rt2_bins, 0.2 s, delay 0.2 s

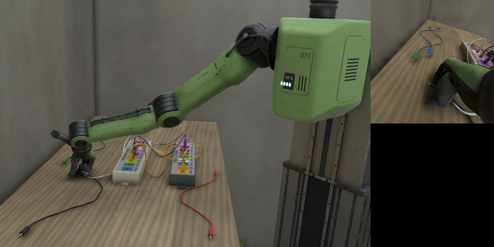R 403 -659 -3, 23 -20 -95, -79 -61 -6, 14, tips 17 27 106, 17 68 107, 6 44 74, -10 40 66. Base. Camera 898 510 543, -62 -73 -27, -77 64 4

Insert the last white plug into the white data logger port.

0 128 128 128 128 129 128 255 129 139 122 130 118 122 128 128 127 128 128 127 128 128 128
